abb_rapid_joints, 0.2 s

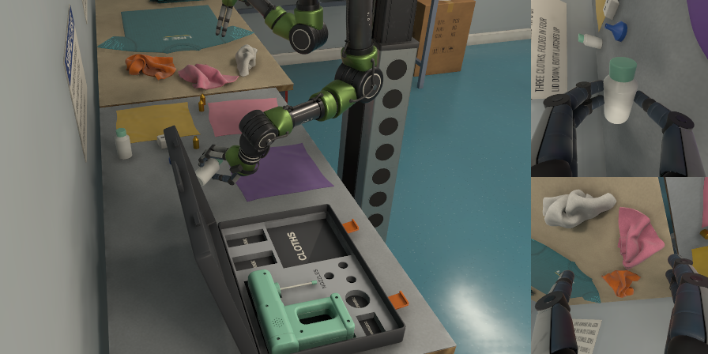R joints 48 -12 133 -38 -81 -120, 278 -549 243, 18 -29 -94, 36 91 -21, 126, tips 0 -75 146, 12 74 147, -12 74 147. L joints 25 -15 105 22 -89 -60, 444 223 89, 65 -58 -49, -49 18 -85, 37, tips 0 27 145, 12 -27 146, -12 -27 146. Torso joints 726. Base. Camera 563 1454 884, -18 -81 -56, -98 22 0
T_ROB_R: MoveAbsJ [47.6,-12.1,133.5,-38.1,-81.4,-120.2], vmax, fine, tool0;
T_ROB_R: g_MoveTo 126.1;
T_ROB_R: Set_thumb [0.0,-74.9,145.6];
T_ROB_R: Set_index [11.5,73.6,146.7];
T_ROB_R: Set_middle [-11.5,73.7,146.7];
T_ROB_L: MoveAbsJ [25.3,-15.3,105.4,22.1,-88.7,-59.8], vmax, fine, tool0;
T_ROB_L: g_MoveTo 37.1;
T_ROB_L: Set_thumb [0.0,27.0,145.0];
T_ROB_L: Set_index [11.5,-27.4,146.4];
T_ROB_L: Set_middle [-11.5,-26.9,146.3];
Set_torso [726.0];
Set_base [0.0,0.0,0.0];

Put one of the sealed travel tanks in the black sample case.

T_ROB_L: MoveAbsJ [27.6,-14.9,108.9,12.9,-91.1,-68.6], vmax, fine, tool0;
T_ROB_L: g_MoveTo 22.5;
T_ROB_L: Set_thumb [0.0,5.8,137.8];
T_ROB_L: Set_index [11.5,-8.9,140.7];
T_ROB_L: Set_middle [-11.5,-9.5,140.7];
